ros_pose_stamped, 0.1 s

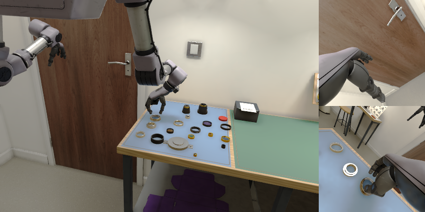R 421 -213 55, 0 0 -100, -21 98 0, 35, tips 15 22 125, 23 72 125, 5 72 125, -11 40 66, -27 38 60. L 419 353 271, 17 30 -94, -98 -2 -18, 96, tips 15 12 123, 26 -105 124, 5 -106 125, -16 -106 122, -40 -102 103. Base. Camera -592 -474 544, 89 21 -40, 25 -97 5
right_pose: {position: {x: 0.4210, y: -0.2134, z: 0.0548}, orientation: {x: -0.108, y: 0.994, z: 0.002, w: 0.001}}
right_gripper: {position: 0.0351}
right_thumb: {thumb_x: 0.0154, thumb_y: 0.0219, thumb_z: 0.1247}
right_index: {index_x: 0.0227, index_y: 0.0720, index_z: 0.1254}
right_middle: {middle_x: 0.0050, middle_y: 0.0720, middle_z: 0.1254}
right_ring: {ring_x: -0.0113, ring_y: 0.0403, ring_z: 0.0661}
right_little: {little_x: -0.0270, little_y: 0.0376, little_z: 0.0598}
left_pose: {position: {x: 0.4193, y: 0.3534, z: 0.2709}, orientation: {x: -0.712, y: 0.680, z: 0.044, w: 0.169}}
left_gripper: {position: 0.0960}
left_thumb: {thumb_x: 0.0150, thumb_y: 0.0120, thumb_z: 0.1231}
left_index: {index_x: 0.0259, index_y: -0.1054, index_z: 0.1244}
left_middle: {middle_x: 0.0050, middle_y: -0.1062, middle_z: 0.1253}
left_ring: {ring_x: -0.0161, ring_y: -0.1063, ring_z: 0.1217}
left_little: {little_x: -0.0397, little_y: -0.1020, little_z: 0.1032}
base: {forward: 0.0000, left: 0.0000, turn_left: 0.000}

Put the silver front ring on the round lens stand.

right_pose: {position: {x: 0.4352, y: -0.1996, z: 0.0488}, orientation: {x: -0.107, y: 0.994, z: 0.001, w: 0.002}}
right_gripper: {position: 0.0545}
right_thumb: {thumb_x: 0.0154, thumb_y: 0.0109, thumb_z: 0.1247}
right_index: {index_x: 0.0237, index_y: 0.0830, index_z: 0.1255}
right_middle: {middle_x: 0.0050, middle_y: 0.0830, middle_z: 0.1254}
right_ring: {ring_x: -0.0115, ring_y: 0.0403, ring_z: 0.0664}
right_little: {little_x: -0.0273, little_y: 0.0375, little_z: 0.0600}
left_pose: {position: {x: 0.4190, y: 0.3533, z: 0.2707}, orientation: {x: -0.712, y: 0.680, z: 0.043, w: 0.168}}
base: {forward: -0.0001, left: -0.0002, turn_left: 0.000}
